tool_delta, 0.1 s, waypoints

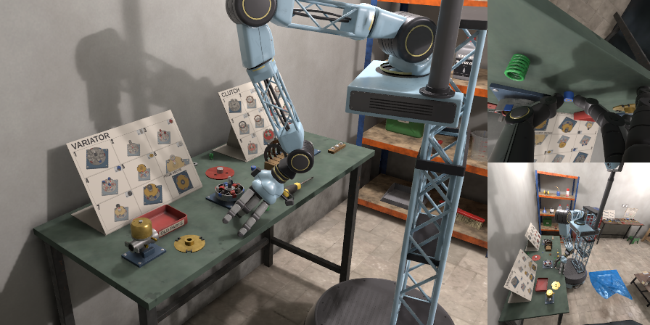R -9 807 1396, -66 74 14, -21 -1 -98, 16, tips 0 -21 176, 30 120 161, 0 18 177, -30 113 167. Camera 832, 0 42 91, 100 0 0

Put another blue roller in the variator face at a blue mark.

R483494481500500500485t500504498i500490507m500494498r500499500
